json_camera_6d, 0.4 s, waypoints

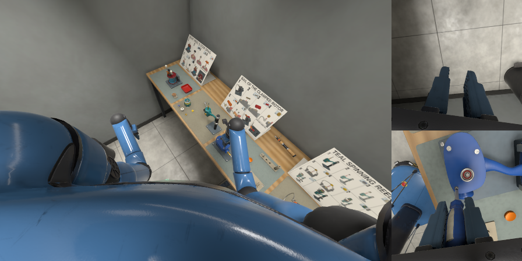R 194 81 824, 0 47 88, 87 -44 23, 24. L -410 50 889, 0 48 88, -95 27 -15, 23. Base. Camera 936, 0 -48 -88
{"right": {"position": [0.194, 0.081, 0.824], "rotation": [-0.498, -0.763, 0.412, 0.867, -0.440, 0.234], "gripper": 0.024}, "left": {"position": [-0.410, 0.050, 0.889], "rotation": [0.307, 0.836, -0.454, -0.952, 0.270, -0.147], "gripper": 0.023}, "base": [0.000, 0.000, 0.000]}

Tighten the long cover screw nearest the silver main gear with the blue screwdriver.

{"right": {"position": [0.194, 0.079, 0.822], "rotation": [-0.601, -0.700, 0.386, 0.800, -0.527, 0.287], "gripper": 0.000}, "left": {"position": [-0.410, 0.050, 0.889], "rotation": [0.307, 0.836, -0.454, -0.952, 0.270, -0.147], "gripper": 0.023}, "base": [0.000, 0.000, 0.000]}
